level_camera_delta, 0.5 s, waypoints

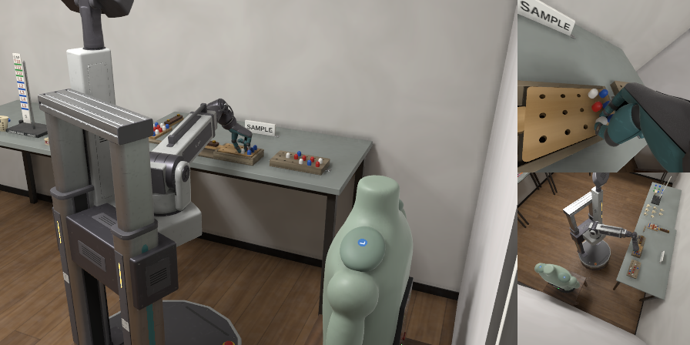R -57 840 2174, 1 100 1, 93 -1 38, 0, tips 16 38 121, 16 62 122, 7 33 70, -8 29 64, -16 31 57. Base. Camera 1673, 1 40 92, 100 -2 0

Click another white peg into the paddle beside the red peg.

R499505500499500501501t500503499i501496499m500500501l501500501 B500500500
